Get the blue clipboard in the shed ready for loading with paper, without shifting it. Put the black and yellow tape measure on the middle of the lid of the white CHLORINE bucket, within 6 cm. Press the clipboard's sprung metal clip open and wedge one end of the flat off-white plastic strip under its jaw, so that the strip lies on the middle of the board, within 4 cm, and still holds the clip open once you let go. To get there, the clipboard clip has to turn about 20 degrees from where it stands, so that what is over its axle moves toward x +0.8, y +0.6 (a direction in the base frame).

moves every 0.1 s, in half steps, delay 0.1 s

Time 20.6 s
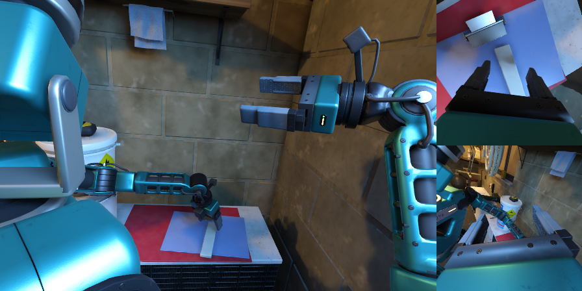C520 R515510345410507543537458583094e564570285 L504642428527591530580496441076e418586393

L501500542505536496500
L502500541505536493504
L501500542506536495500
L501500542506536495503
L502498539505536496500
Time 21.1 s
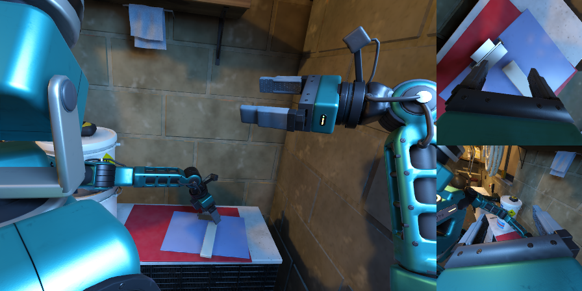C520 R515510345410507544537458583094e564570285 L504642439540589523555496417087e416583395

L500500536505532496500
L502508526505522496500
L501514515502514499500
L499510507
hold
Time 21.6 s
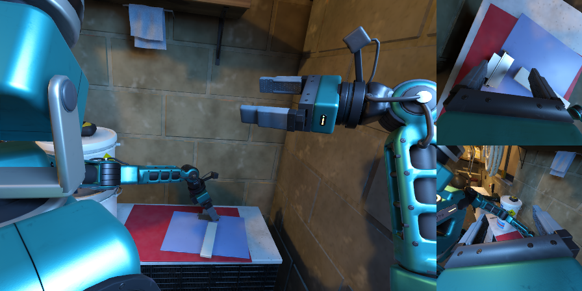C520 R515510345410507544537458583094e564570285 L504644447547587515535497407087e421582395

hold
L500510500502500499500
L500518500
L500520500503502501500
L500516500
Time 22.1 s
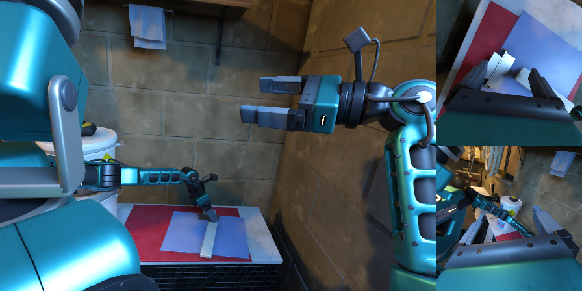C520 R515510345410507543537458583094e564570285 L504646447548587516535498406087e421583394

L500514500
L500518500
L499520498
L498522496
L499522494
